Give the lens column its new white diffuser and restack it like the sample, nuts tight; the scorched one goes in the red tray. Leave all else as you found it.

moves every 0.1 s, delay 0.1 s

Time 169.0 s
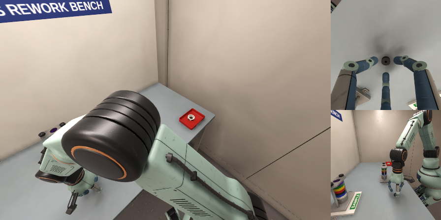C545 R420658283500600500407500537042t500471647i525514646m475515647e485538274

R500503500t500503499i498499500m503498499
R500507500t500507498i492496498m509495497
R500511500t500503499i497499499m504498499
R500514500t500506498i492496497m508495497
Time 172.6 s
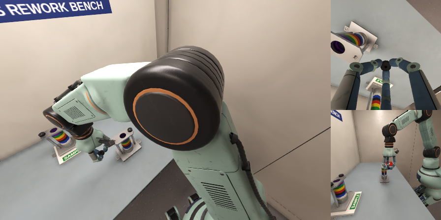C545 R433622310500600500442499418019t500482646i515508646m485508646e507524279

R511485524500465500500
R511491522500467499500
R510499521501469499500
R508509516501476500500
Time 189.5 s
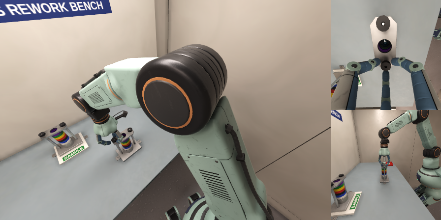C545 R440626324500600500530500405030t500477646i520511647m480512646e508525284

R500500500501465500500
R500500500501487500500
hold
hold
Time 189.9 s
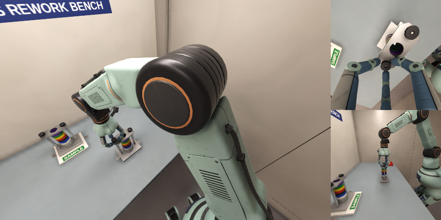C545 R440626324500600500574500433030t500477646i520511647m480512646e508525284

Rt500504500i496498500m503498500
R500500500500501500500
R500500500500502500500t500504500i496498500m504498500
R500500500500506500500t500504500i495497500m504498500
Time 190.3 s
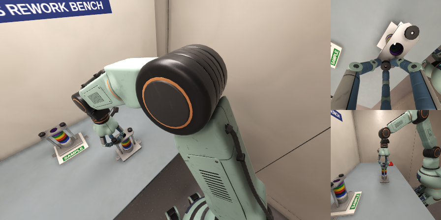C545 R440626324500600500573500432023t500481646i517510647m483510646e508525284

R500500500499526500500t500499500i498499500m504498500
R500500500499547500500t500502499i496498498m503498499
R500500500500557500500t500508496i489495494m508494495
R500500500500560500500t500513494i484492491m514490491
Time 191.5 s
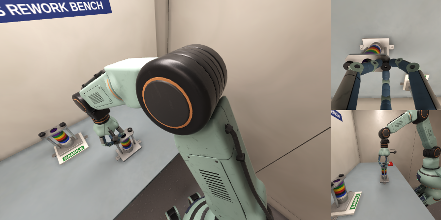C545 R440626324500600500401500488019t500483646i515508646m485509646e508525284

R500499500500560500500
R500500501499560501500
R500500501499560501500
R500499500500560500500
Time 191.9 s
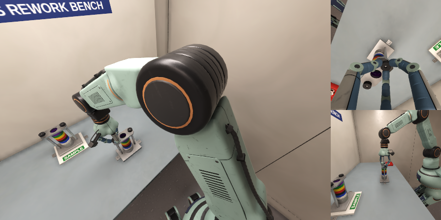C545 R440626324499600500437500578019t500483646i515508646m485509646e508525284

R500499500500560500500
R500500500500559501500
R501500500499560501500
R501499500499560500500
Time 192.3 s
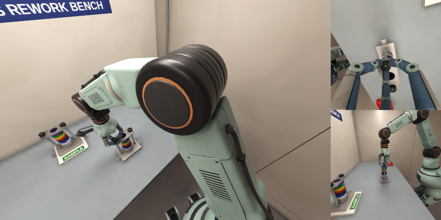C545 R440626324500600500522500598019t500483646i515508646m485509646e508525284

R500499500500559500500
R500500500500559500500
R500499500500559501500
R500499500500560500500
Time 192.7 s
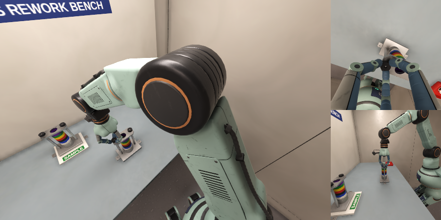C545 R440626324500600500590500544019t500483646i515508646m485509646e507526284

R500500499499559500500
R500500499500555501500
R500499500500535501500
R500499500500512500500
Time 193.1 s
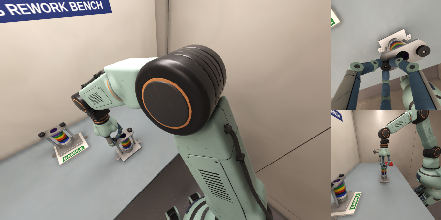C545 R440626324500600500596500472019t500483646i515508646m485509646e507525284

Rm514489491
hold
R500499499500500500500
hold
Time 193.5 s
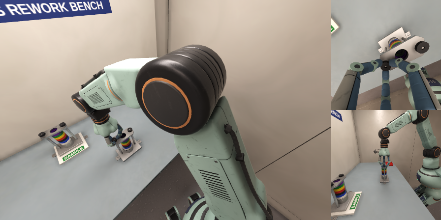C545 R440626324500600500596500470019t500482646i515508646m484508646e507526284

Rt500506497i492496496m507495496
R500499500500498500500t500501500i499500500m500500501
R500499500500484500500t500498500i502501500m498501500
R500499499500462500500t500496500i503502500m497502500
R500500499500446500500
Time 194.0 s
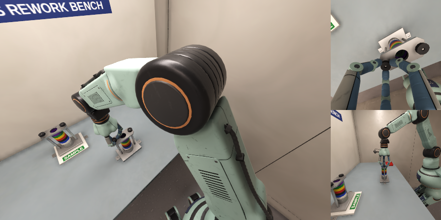C545 R440626324500600500599500487023t500480646i516510647m482509647e508525284

R500500500500441500500
R500500501501441500500t500500499i502501500
R500500500501441500500t500499500
R500500500500440499500
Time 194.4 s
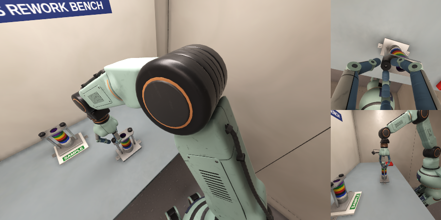C545 R440626324500600500580500560028t500478646i518511647m481511646e508525284

R500500500500440499500m499501500
R500501500500441500500
R500500500500440500500
R500500500501440500500
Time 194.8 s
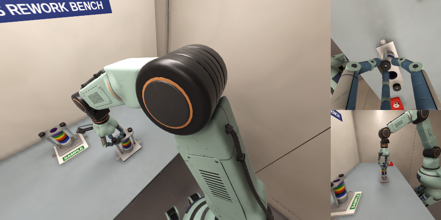C545 R440626324500600500503500600030t500477646i520512647m480511646e508525284

R500500500501440500500
R500500500500441499500
R500500500500440499500
R500500500500441500500
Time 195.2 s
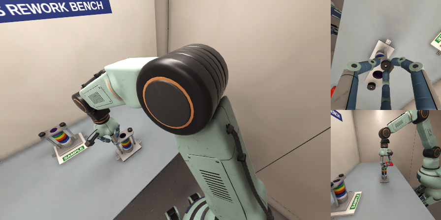C545 R440626324500600500417500556030t500477646i520512647m480512646e508525284

R500500500501440500500
R500500500501441500500
R500500500500441499500
R500500500500440499500
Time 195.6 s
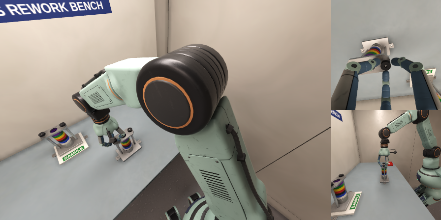C545 R440626324499600500404499471030t500477646i520512647m480512646e508525284

R500500500501440500500
R500500500501439500500
R500500500500441500500
R500500500500440500500
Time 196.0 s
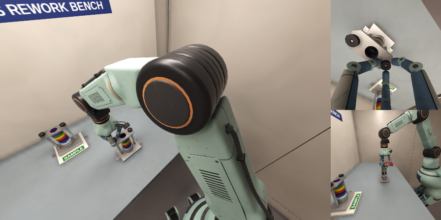C545 R440626324500600500464500407030t500477646i520512647m480512646e507526285

R500500500501441500500
R500500500501441500500
R500500500501441499500
R500500500501454499500
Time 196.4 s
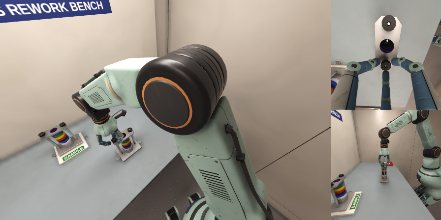C545 R440626324500600500550500413030t500477646i520512647m480512646e507526284

R500500500500477500500
hold
hold
R500500500500500500500
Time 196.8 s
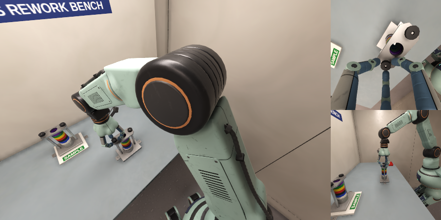C545 R440626324500600500574500433030t500477646i520512647m480512646e507526284

hold
hold
R500500500500501500500t500504501i495497500m504498500
hold
R499500500500502500500t500505500i495497500m504498500
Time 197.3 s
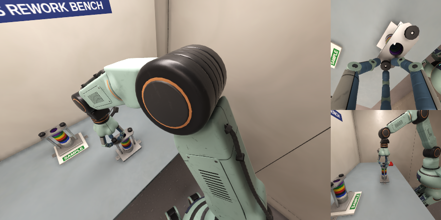C545 R440626324500600500574500433024t500480647i517510647m482510647e507526284

R499500500500506500500t500506500i495497500m504497500
R500500500500526500500t500501499i499499499m504497500
R500500500500547500500t500504498i494496497m504497498
R500500500500557501500t500509495i487493493m510494494
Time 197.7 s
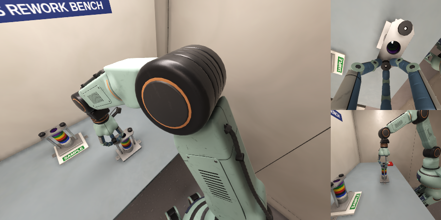C545 R440626324501600500552500415021t500481647i516509648m484510647e507526284

R500500500499559501500t500514494i482491490m515491491
R500500500499560500500t500514494i481491490m515490491
R500500500500559500500
R500500500500560500500
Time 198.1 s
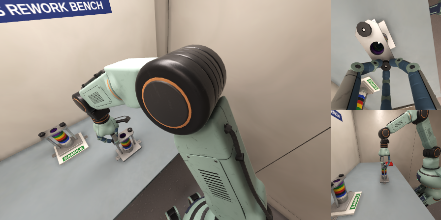C545 R440626324500600500457500410019t500483646i515509647m485509646e508525284

R500500500499560501500
R500500500499559501500
R500500500500560500500
R500500500500560500500
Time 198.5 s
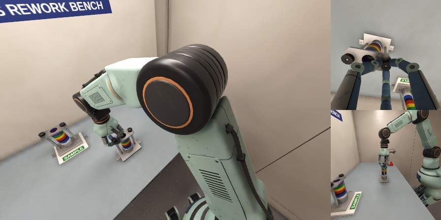C545 R440626324500600500403500478018t500483646i515509647m485509646e508525284

R500500500499559500500
R500500500499559501500
R500500500500559501500
R500499500500559500500
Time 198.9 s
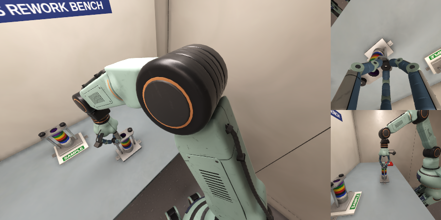C545 R440626324499600500415499553018t500483647i515509647m485509646e508525284

R500500500499560500500
R500500500499560501500
R500500500500560501500
R500500500500560500500
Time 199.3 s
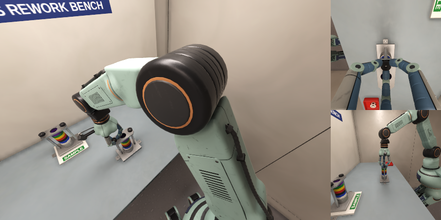C545 R440626324500600500499500600018t500483647i515509647m485509646e508525284

R500500500499560500500
R500500500499559500500
R500500500500561500500
R500500500500560500500
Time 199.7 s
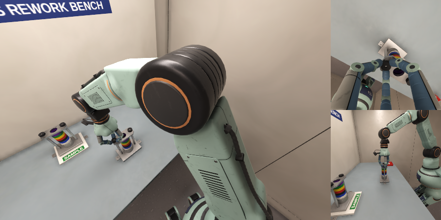C545 R440626324500600500570500571018t500483647i515509647m485509646e507526284

R500500500500559501500
R500500500500559501500
R500499500500556500500
R500500500500535500500
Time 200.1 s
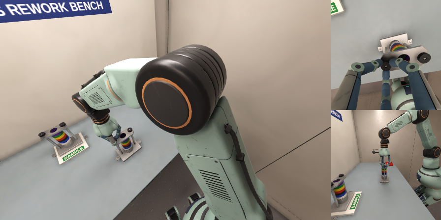C545 R440626324500600500598500481019t500483647i515509647m485509646e507526284

R500500500500513500500
Rt500510495i485492492m513492493
Rt500509496i487494493m510493494
Rt500507497i490495495m508495496
R500499500500499500500t500502499i497498499m503498499
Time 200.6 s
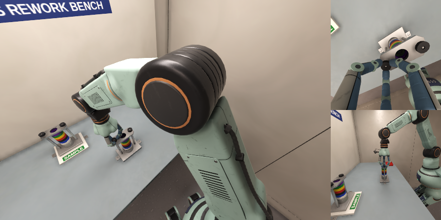C545 R440626324500600500595500470019t500483647i515509647m485509646e507526284

R500499500500494500500t500499500i501500500m499500500
R500499500500473500500t500497500i503501500m498501500
R500499500500452500500t500495500i504502500m496503500
R500500500501443500500
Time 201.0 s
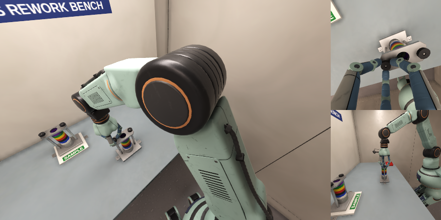C545 R440626324500600500600500498024t500480647i517510647m482510647e507526284

R500500500501441500500t500498500i503502500m499501500
R500500500500441499500
R500500500500440499500m500499500
R500500500500440500500m499500500
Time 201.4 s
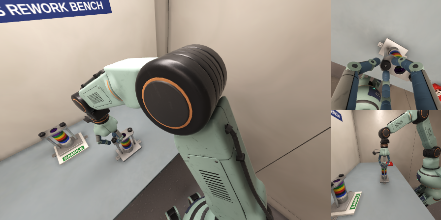C545 R440626324500600500565499576030t500477647i521512647m481512647e507525284

R500500500500441500500
R500500500501440500500
R500500500501440500500
R500500500500440499500i499499500
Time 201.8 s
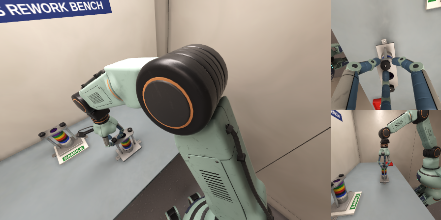C545 R440626324499600501481499598031t500477647i521512647m480512647e508525284

R500500500500440499500
R500500500500440500500
R500500500500440500500
R500500500501440499500
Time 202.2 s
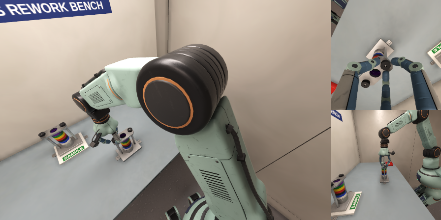C545 R440626324499600500407500536030t500477647i520511647m480512647e508525284

R500500500501441500500
R500500500500440500500
R500500500500441499500
R500501500501440499500
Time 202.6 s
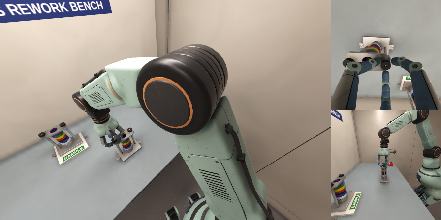C545 R440626324500600499409499459030t500477647i520511647m480512647e508525284

R500500500501441500500
R500500500500440500500
R500500500500440500500
R500500500501441500500
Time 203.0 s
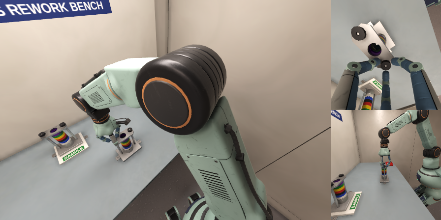C545 R440626324500600499485499401030t500477647i520511647m480512647e507526285

R500499500501440500500
R500500500500441500500
R500500500500444500500
R500500500501465500500
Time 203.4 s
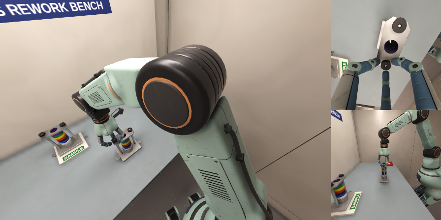C545 R440626324500600499566499425030t500477647i520511647m480512647e507526285

R500500500501487500500
hold
hold
Rt500506500i494497500m505497500
R500501500500501500500
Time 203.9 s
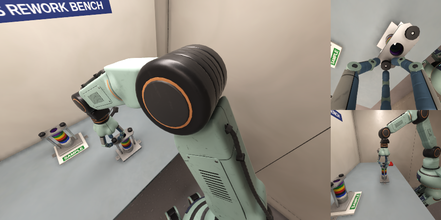C545 R440626324500600500574500433030t500477647i520511647m480512647e508525284

R500501500500502500500t500506500i494497500m505497500
R500500500500506500500t500501500i498499499m505497500
R500500499499525500500t500505498i492496496m506496497
R500501499499546500500t500510495i486492492m512493493
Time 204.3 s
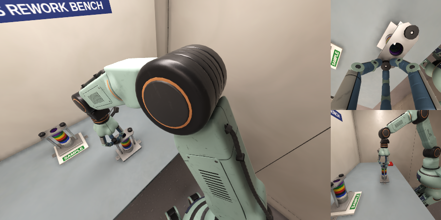C545 R440626324500600500568500427021t500481647i516509648m484510648e507525284

R500501500500556500500t500511495
R500500500500557500500t500512494i485493492m512492493
R500500500499558500500t500512494i483492491m513491492
R500500500499559501500t500514493i482491490m515490491
